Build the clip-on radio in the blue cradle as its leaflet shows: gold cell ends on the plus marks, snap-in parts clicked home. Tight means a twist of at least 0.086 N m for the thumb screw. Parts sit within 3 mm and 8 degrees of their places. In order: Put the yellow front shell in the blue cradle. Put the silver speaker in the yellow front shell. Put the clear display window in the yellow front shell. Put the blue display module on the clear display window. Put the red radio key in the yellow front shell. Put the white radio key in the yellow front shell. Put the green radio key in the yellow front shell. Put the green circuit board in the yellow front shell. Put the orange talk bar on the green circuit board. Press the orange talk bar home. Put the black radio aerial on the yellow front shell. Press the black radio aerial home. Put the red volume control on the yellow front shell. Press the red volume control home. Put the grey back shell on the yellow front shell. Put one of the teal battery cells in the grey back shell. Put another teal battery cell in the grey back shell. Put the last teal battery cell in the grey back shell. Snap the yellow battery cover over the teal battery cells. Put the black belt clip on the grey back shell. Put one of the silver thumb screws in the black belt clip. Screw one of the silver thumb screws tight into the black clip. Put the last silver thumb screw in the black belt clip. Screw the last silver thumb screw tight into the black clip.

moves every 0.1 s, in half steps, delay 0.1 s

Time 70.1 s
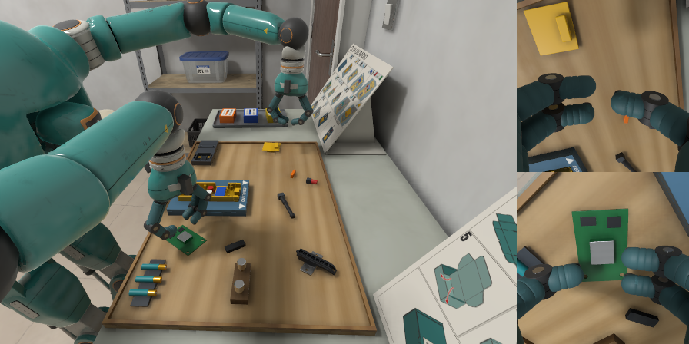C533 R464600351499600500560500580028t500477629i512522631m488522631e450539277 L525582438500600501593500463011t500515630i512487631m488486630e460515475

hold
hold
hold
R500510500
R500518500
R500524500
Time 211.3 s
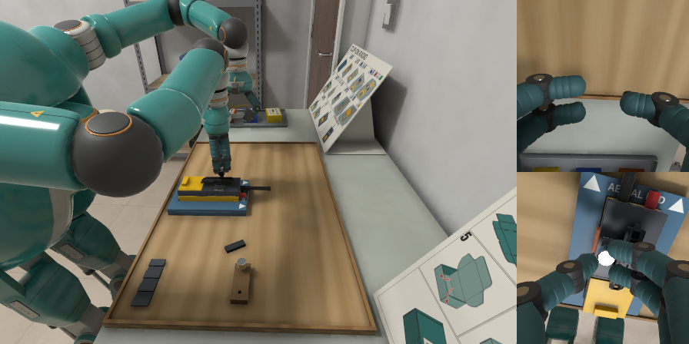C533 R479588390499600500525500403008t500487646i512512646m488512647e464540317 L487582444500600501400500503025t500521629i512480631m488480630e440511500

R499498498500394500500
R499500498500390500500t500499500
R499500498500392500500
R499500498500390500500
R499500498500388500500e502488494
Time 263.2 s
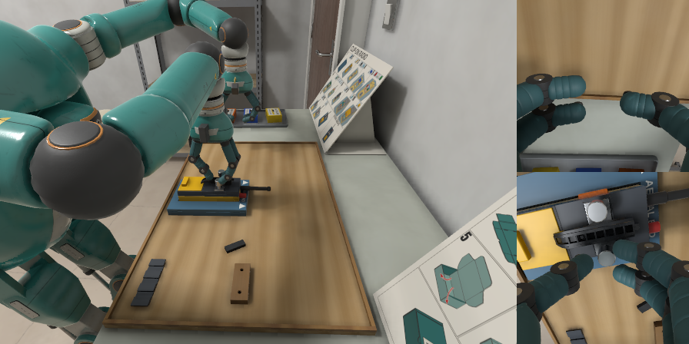C533 R478588379499600500600501492015t500483645i512516646m488516646e463538306 L487582444500600501400500503025t500521629i512480631m488480630e440511500

R501500498500390500500
R501498498500392500500
R502500499500390500500
R502500499500390500500e499490498
R502500499500390500500
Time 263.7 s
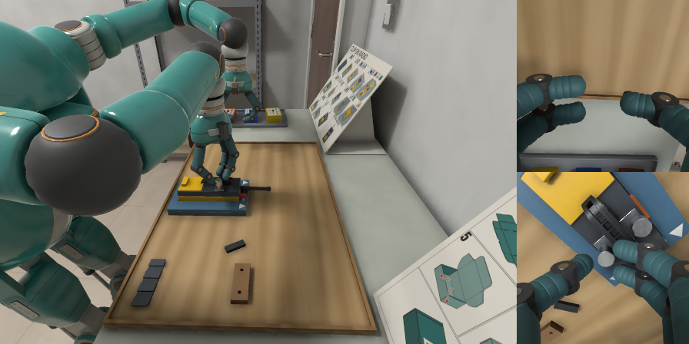C533 R478588378499600500558501581016t500483645i512516646m488516646e463536305 L487582444500600501400500503025t500521629i512480631m488480630e440511500

R502500499500392500500
R502502501500390500500
R502500501500390500500
R502498501500390500500
R501500502500392500500e502490501
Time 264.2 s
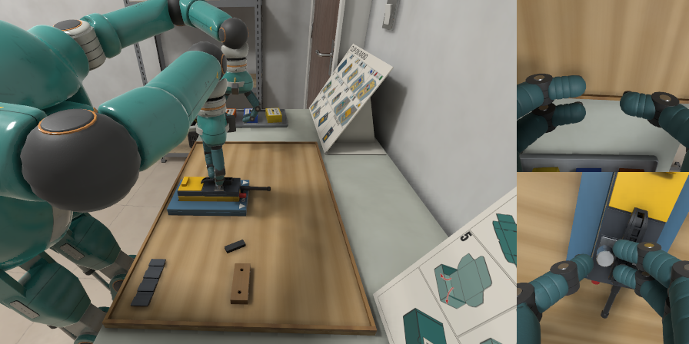C533 R479588378499600500462500593016t500483645i512516646m488516646e463535305 L487582444500600501400500503025t500521629i512480631m488480630e440511500

R503500503501390498500
R503500503501390498500
R501500502500390500500
R499500502500392500500
R499500502500392500500
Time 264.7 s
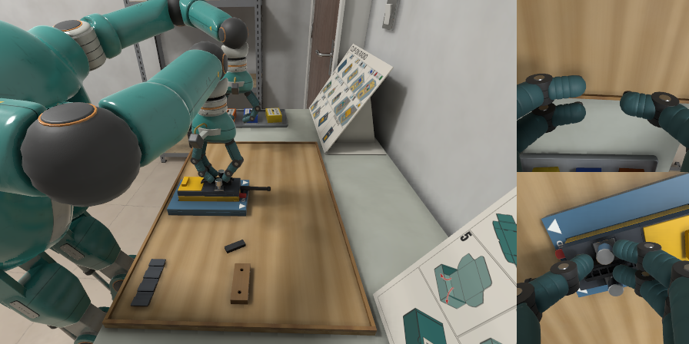C533 R479588379499600500401499516016t500483645i512516646m488516646e463534305 L487582444500600501400500503025t500521629i512480631m488480630e440511500

R499502502500390500500e501492502
R499502502500388500500
R499502502501392498500
R498504501501392498500
R498504501500398500500
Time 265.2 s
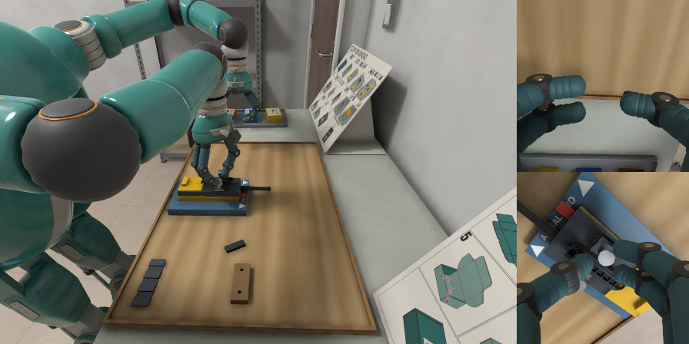C533 R479588379499600500427499432016t500483645i512516646m488516646e463533306 L487582444500600501400500503025t500521629i512480631m488480630e440511500

R498502501500434500500
R500500500500476500500
R500500500
R500500500500500500500
Rt500503500i500496500m500497500
R500504500500504500500t500504500i500495500m500496500
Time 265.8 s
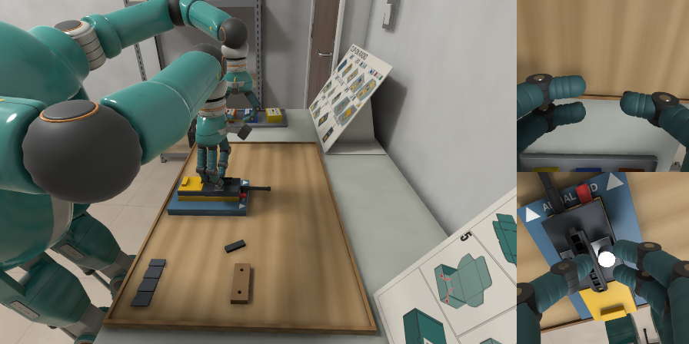C533 R479589379499600500468500405016t500483645i512516646m488516646e463533306 L487582444500600501400500503025t500521629i512480631m488480630e440511500

R501508498500506500500
R501506498500506500500t500504500i500500501m500496500
R500502500500508500500t500502499i500498499m500498499
R500502500500512500500t500507497i500493497m500495498
R500502500500522500500t500509496i500490496m500493497
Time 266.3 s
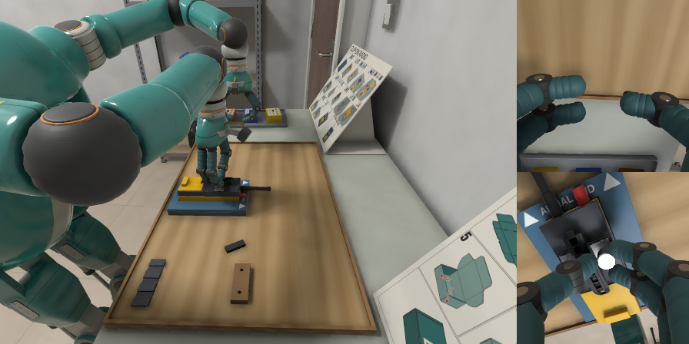C533 R479589379499600500462500407008t500488645i512513647m488512646e463534306 L487582444500600501400500503025t500521629i512480631m488480630e440511500

R502500499500556500500t500509496e500496500
R502500499500590500500t500510496i500491497m500493498
R502500499500606500500i500491497
R501500496499610502500t500511495i500490496m500493497
R501500496499612502500t500512495i500489496m500492497
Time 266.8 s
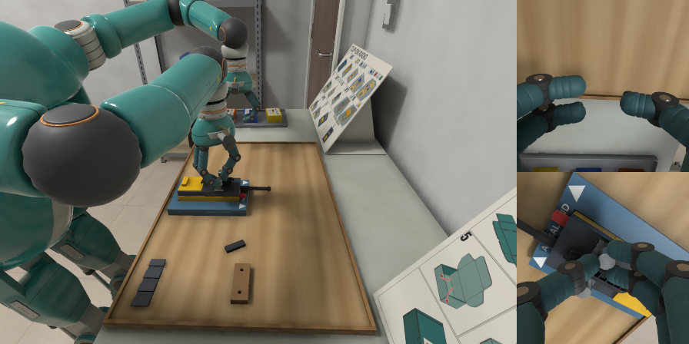C533 R479590379500600500412500452004t500489644i512511646m488509646e463534306 L487582444500600501400500503025t500521629i512480631m488480630e440511500

R501500498500612500500t500514494i500488495m500491496e500500500
R499500498500612500500t500514493m500490496
R499500498500610500500i500487495
R499500498500610500500t500514493
R497500497500610500500
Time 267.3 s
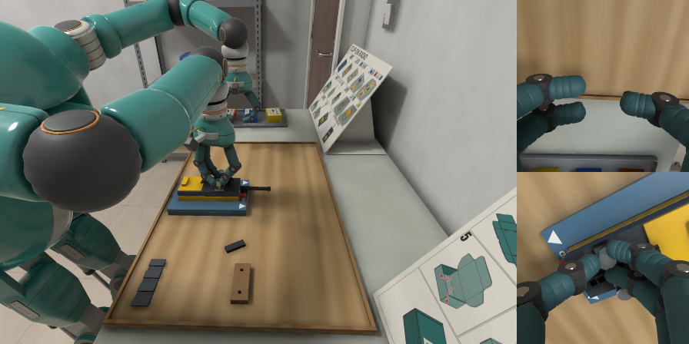C533 R480590378500600500414500551003t500489644i512511646m488509645e463535305 L487582444500600501400500503025t500521629i512480631m488480630e440511500

R496500499500610500500e499502498
R496500499499610502500
R496500499502610501500
R498500499500610500500
R498500501500612500500
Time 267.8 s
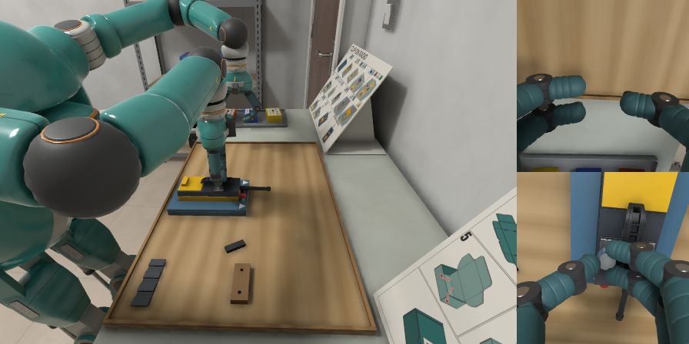C533 R479590378500600500499500600003t500490644i512511646m488509645e463537305 L487582444500600501400500503025t500521629i512480631m488480630e440511500

R498500501500612500500e500502500
R498500501500610500500
R499500502500610500500
R499502502500612500500
R499502502500612500500
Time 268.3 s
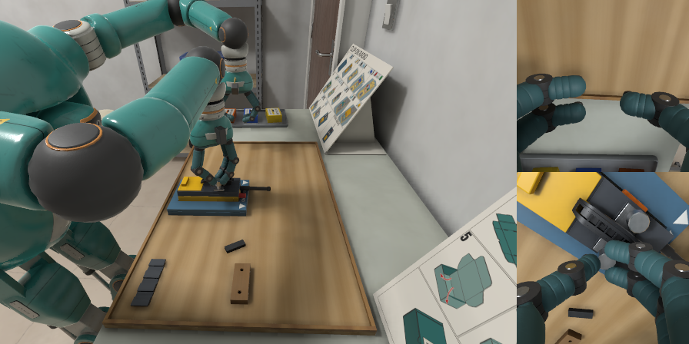C533 R478589378499600500579501561003t500489644i512510646m488509645e463538305 L487582444500600501400500503025t500521629i512480631m488480630e440511500

R499502502500612500500
R501502502500612500500e499504502
R501500502500610500500
R501500502500610500500i500490496
R503500503500612500500
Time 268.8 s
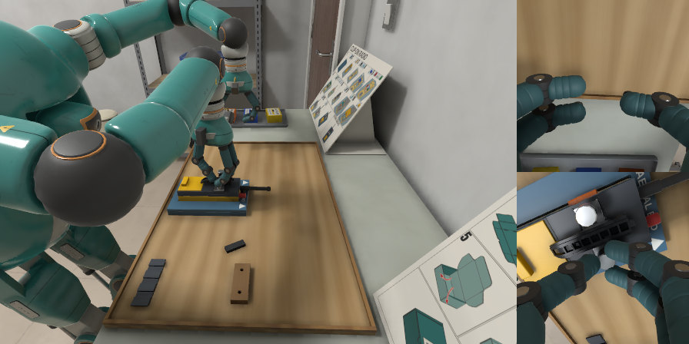C533 R478589379499600500589501455003t500489644i512510646m488509645e463541306 L487582444500600501400500503025t500521629i512480631m488480630e440511500

R503500503500612500500i500489495
R502500501500610500500
R502500501500604500500
R502500501498564499500
R502500501498524499500e502494501
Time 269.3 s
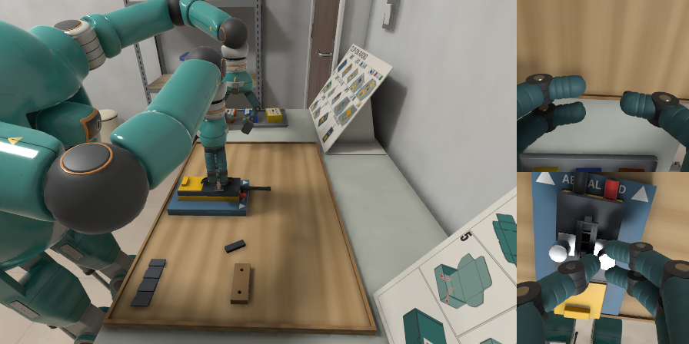C533 R479590379499600500513500401003t500489644i512510646m488509645e462544307 L487582444500600501400500503025t500521629i512480631m488480630e440511500

R500500500500504500500
R501500498
Rt500511495i500491496m500493497
R500496500500496500500t500504499i500497499m500497499
R500492500500492500500t500499500i500501500m500501500
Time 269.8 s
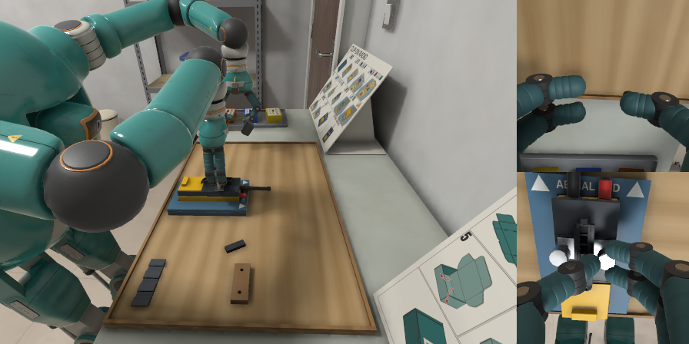C533 R479590379499600500509500400003t500489644i512510646m488509646e462544307 L487582444500600501400500503025t500521629i512480631m488480630e440511500

R500490500500480500500t500498500i500502500m500502500
R500492500500462500500t500497500i500503500m500504500
R498496499500432500500t500497500i500504500m500504500
R498500499500406500500t500497500m500504500
R498500499500394500500t500497500i500503500m500503500
